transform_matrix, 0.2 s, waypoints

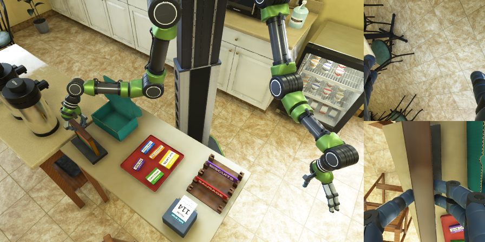R 50 -698 1019, 1 -2 -100, -50 86 -3, 21, tips 0 -20 144, 12 18 146, -12 18 146. L 727 220 1056, 48 0 -88, -88 0 -48, 126, tips 0 75 145, 12 -74 147, -12 -74 147. Base. Camera 914 -415 1977, -60 19 -77, 30 95 0
right matrix: -0.864 -0.504 0.012 0.050 -0.504 0.863 -0.023 -0.698 0.001 -0.026 -1.000 1.019; gripper: 0.021; thumb: 0.000 -0.020 0.144; index: 0.012 0.018 0.146; middle: -0.012 0.018 0.146
left matrix: 0.000 -0.879 0.478 0.727 -1.000 0.000 0.001 0.220 -0.001 -0.478 -0.879 1.056; gripper: 0.126; thumb: 0.000 0.075 0.145; index: 0.012 -0.074 0.147; middle: -0.012 -0.074 0.147
base: 0.000 0.000 0.000

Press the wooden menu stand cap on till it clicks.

right matrix: -0.864 -0.504 0.012 0.050 -0.504 0.863 -0.023 -0.698 0.001 -0.026 -1.000 1.009; gripper: 0.006; thumb: 0.000 0.001 0.136; index: 0.012 -0.002 0.138; middle: -0.012 -0.002 0.138
left matrix: 0.000 -0.878 0.478 0.727 -1.000 0.000 0.000 0.220 0.000 -0.478 -0.878 1.056
